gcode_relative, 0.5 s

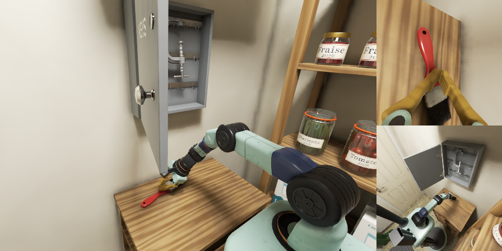R 532 67 1002, 44 41 -80, 90 -21 39, 0. Camera -4 343 1519, 75 -55 -38, -57 -82 5

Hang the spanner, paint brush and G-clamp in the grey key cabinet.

G91 G1 X-66.8 Y-9.4 Z-1.6 A3.1 B15.4 C9.6 S0.0
